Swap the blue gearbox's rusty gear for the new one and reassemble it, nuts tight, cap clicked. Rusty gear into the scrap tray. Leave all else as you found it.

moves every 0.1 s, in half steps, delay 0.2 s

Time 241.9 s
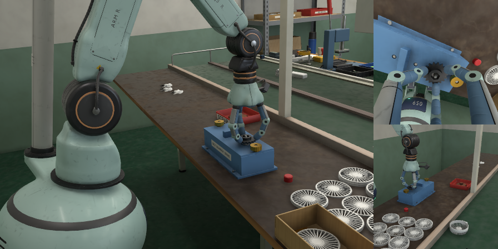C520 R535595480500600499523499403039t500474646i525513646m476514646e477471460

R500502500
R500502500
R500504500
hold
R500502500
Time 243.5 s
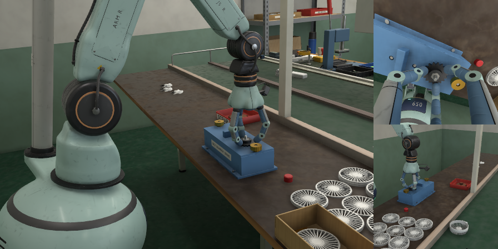C520 R535597480499600499523499403039t500473646i525512646m476514646e479471460

hold
hold
R500500500
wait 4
R500500500502500499500
R500498500t500504498i491497496m508495496
R500486500502500499500t500497500i499502499m499500499
R502472499t500491501i505505500m493504500
R503464495t500490501i507506501m492505501
R509464489t500503501i498499501m502499501
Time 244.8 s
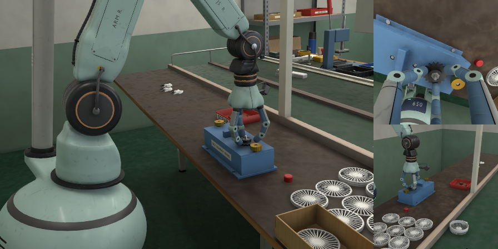C520 R535594480500600500523500403041t500471646i525514646m475514646e476470459

R525478472t500505500i496498500m503498500
R541490455t500507500i495497500
R554502439t500506500i495497500m505497500
R562510431
R562516433t500503500m504498500
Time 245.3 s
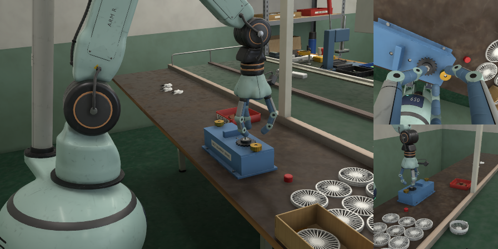C520 R543589471499600500523501403039t500473647i524514647m475514646e478470457

R556522439t500504499i495497499m504498499
R546536448t500500499i499499500m501499500
R536546459t500499500
R522548475t500498500
R509544489i501501500
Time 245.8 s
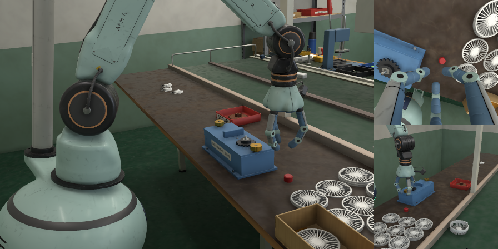C520 R556596456499600501523501403030t500477646i520511646m479512646e492477454

R501540498
R500534500
R500520500
R500508500
hold
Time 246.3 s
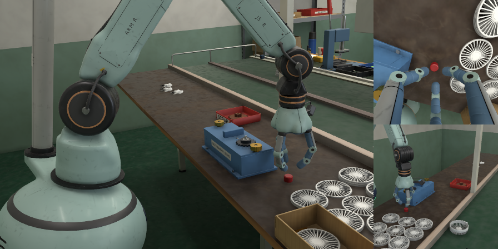C520 R558607454499600500523500403032t500476646i521512647m479512647e498481454

hold
R497518505
R496534507
R497536505
R501528502499500498500
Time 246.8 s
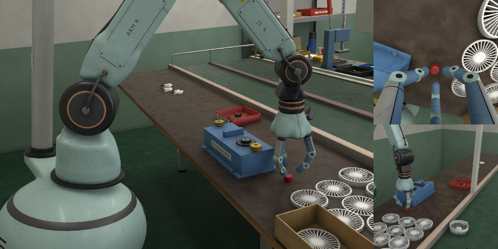C520 R558612455500600500523500403032t500476646i521512647m479512647e500483455

R500516500
hold
R500500500
Rt500504500i496497500m505498500
hold
Rt500504500i496497500m505498500
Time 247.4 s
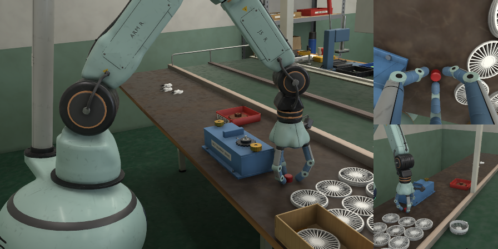C520 R558615455500600500523500403032t500476646i521512647m479512647e502485455

Rt500504501i495498500m505497500
Rt500504500i495498500m504497500
Rt500505500i495498500m505497500
Rt500501499i498499499m502499499
Rt500507496i491494494m510494494
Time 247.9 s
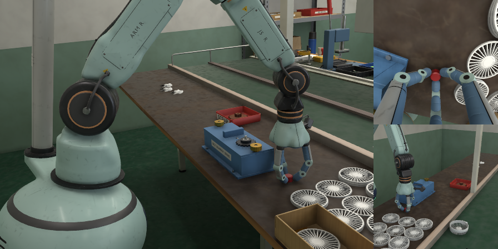C520 R558615455501600500523500403019t500482647i515509647m485509648e502485455

Rt500514493i483490489m518490489
Rt500518491i478488486m522487485
Ri479488487m521488486
R500496500m520488487
R500490500i480488487
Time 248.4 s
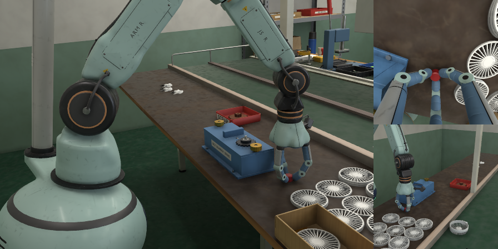C520 R558615455501600500523500403016t500483646i513508646m487508646e502485455

R500480500
R501468502
R497444503
R494428508
R483426519
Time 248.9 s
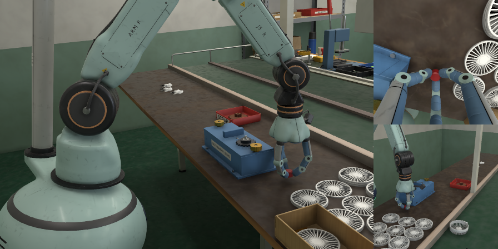C520 R558609455501600500523500403016t500483646i514508646m487508646e497481455

R471432531
R459448545
R449464556
R441478564
R436486568
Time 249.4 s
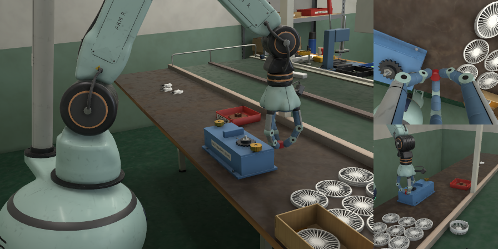C520 R550591463501600500523499403016t500483646i514508646m487508646e482472456

R443492562
R455498548
R472510533
R486516518
R493512506
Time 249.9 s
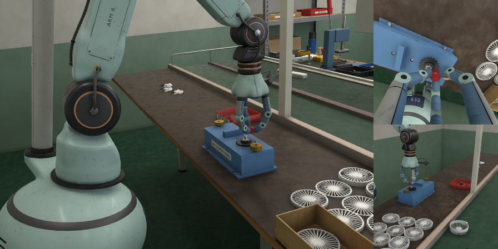C520 R535589480501600499523499403016t500483646i514508646m487508646e473469458

R498504501
hold
hold
R500502500
R500504500
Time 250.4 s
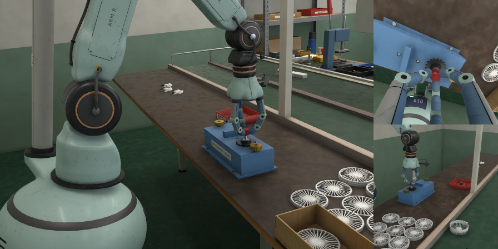C520 R534591480501600500523500403016t500483646i514508646m487508646e474469458

R500508500
R500510500m519487487
R500512500
R500510500
R500510500
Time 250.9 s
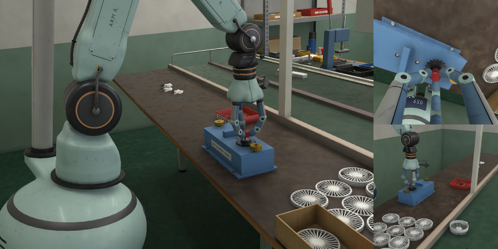C520 R534594480500600500523500403016t500483646i513508646m487508646e475470459

R500510500
R500512500
R500514500
R500516500
hold
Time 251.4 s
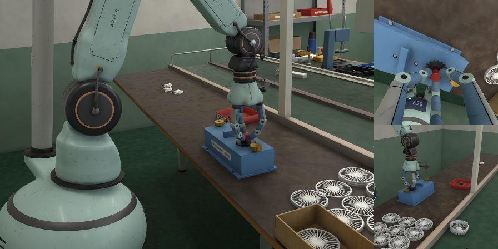C520 R534595480501600500523500403015t500483646i513508645m487508646e476470459

R500500500t500516492m520488487
hold
hold
hold
hold
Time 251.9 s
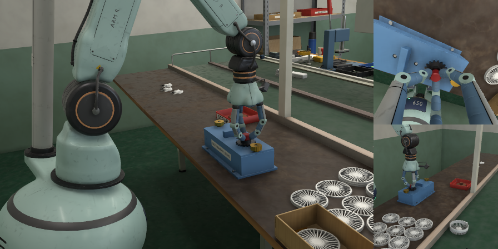C520 R534595480500600500523500403015t500483646i514508646m487508646e476470459

hold
R500500500
R500498500
R500496500
R500494500
R500494500
hold
hold
R500500500
hold
hold
hold
R500500500
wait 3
Rt500512495i485491492m514490492
R500496500t500503499i495497498m504497498
R500494500t500499500i501501500m499501500
Rt500497500i503502500m497502500
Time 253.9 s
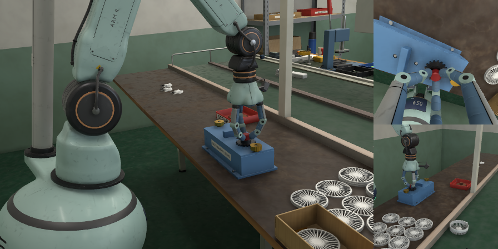C520 R534594480500600500523500403017t500483646i514508646m487508646e476470459

Rt500495499i505503499m495503499
R500498500t500494500i506503500m494503500
Rt500496500i504502500
hold
R500496500
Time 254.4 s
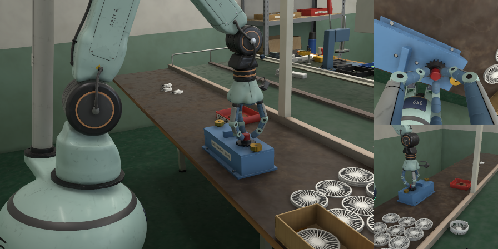C520 R534594480501600500523500403031t500476646i520512646m480512646e476470459

R500484500
R498468499t500492500i507504500m493504500
R489450497t500486500i513507500m487507500
R479436493
R463426485
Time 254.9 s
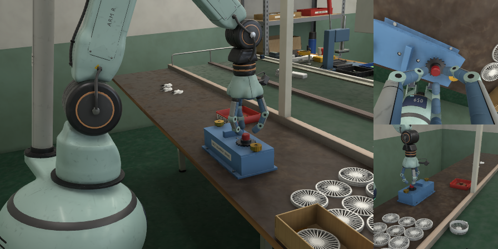C520 R533585480501600500523500403049t500466646i528516646m472516646e471468457

R453428480
R455442481
R468460488
R484480494
hold
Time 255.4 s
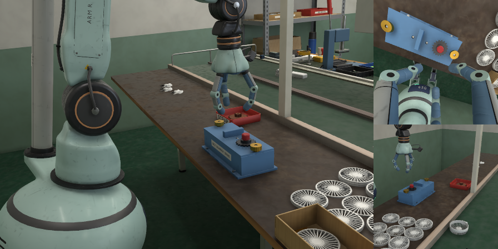C520 R523570476501600500523500403060t500462646i533519646m467519646e452463450

R502500499
hold
hold
hold
hold
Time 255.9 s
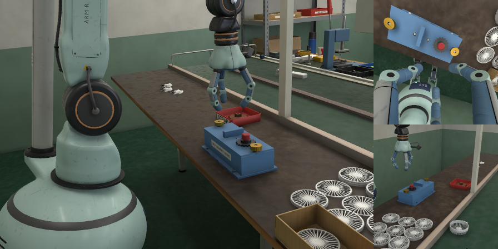C520 R523569476501600500523500403060t500462646i533519646m467519646e452463449

hold
hold
hold
hold
hold
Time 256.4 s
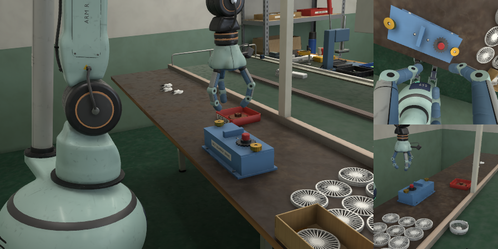C520 R523569476500600500523500403060t500462646i533519646m467519646e452463449

done
